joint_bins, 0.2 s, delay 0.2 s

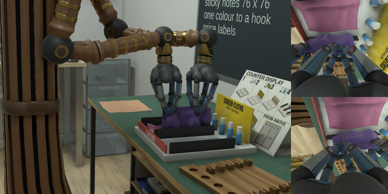R joints 11 -21 -19 121 -12 -97 54, 399 -184 148, 8 -9 -99, 64 -75 12, 0, tips 0 -6 182, 11 2 183, -2 13 182, -12 5 180. L joints -31 24 -16 72 13 -97 -94, 532 -195 147, -10 -7 -99, 76 64 -12, 0, tips 0 9 181, 12 2 182, 0 -11 182, -12 -5 183. Torso joints 643. Base. Camera -238 -1598 548, 35 91 -23, 94 -35 4

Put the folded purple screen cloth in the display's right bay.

128 128 132 122 123 132 125 0 128 128 128 128 128 128 128 128 128 128 128 128 125 130 129 119 133 140 127 0 128 128 128 128 128 128 128 128 128 128 128 128 128 128 128 128
